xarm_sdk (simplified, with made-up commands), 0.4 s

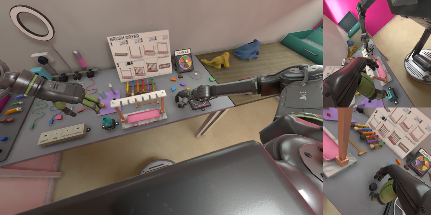R 465 -254 31, -3 10 -99, 96 28 -1, 42, tips 15 19 124, 24 75 125, 7 76 125, -10 40 66, -21 39 59. L 366 196 282, 1 0 -100, 4 100 0, 70, tips 15 -4 124, 24 -89 125, 7 -90 125, -10 -40 66, -22 -39 59. Base. Head -16 56. Camera 91 -19 623, 53 -15 -83, -27 -96 0
right.set_servo_cartesian([465.1, -253.6, 30.6, -179.7, -6.0, 106.0])
right.set_gripper_position(373)
right.move_thumb(15.1, 18.5, 124.3)
right.move_index(23.8, 75.4, 125.3)
right.move_middle(6.6, 76.0, 125.3)
right.move_ring(-10.3, 40.0, 65.8)
right.move_little(-21.4, 39.2, 59.0)
left.set_servo_cartesian([365.9, 196.3, 281.9, 179.9, 0.3, 177.6])
left.set_gripper_position(621)
left.move_thumb(15.0, -4.3, 124.1)
left.move_index(23.9, -89.4, 125.3)
left.move_middle(6.6, -89.5, 125.2)
left.move_ring(-9.9, -39.9, 65.8)
left.move_little(-21.6, -39.5, 59.1)
base.move(0.0, 0.0, 0.0)
head.move(-15.6, 56.4)

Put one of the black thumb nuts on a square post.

right.set_servo_cartesian([465.0, -252.4, 16.2, -179.8, -6.0, 106.0])
right.set_gripper_position(364)
right.move_thumb(15.2, 18.7, 124.0)
right.move_index(23.8, 75.2, 125.0)
right.move_middle(6.6, 74.7, 125.1)
right.move_ring(-10.2, 40.4, 66.5)
right.move_little(-21.5, 39.2, 59.9)
left.set_servo_cartesian([365.9, 196.4, 281.8, 180.0, 0.4, 177.6])
left.set_gripper_position(623)
left.move_thumb(15.0, -4.6, 124.1)
left.move_index(23.9, -90.0, 125.3)
left.move_middle(6.5, -90.1, 125.3)
left.move_ring(-9.9, -39.8, 65.8)
left.move_little(-21.7, -39.6, 59.1)
base.move(0.0, 0.2, 0.0)
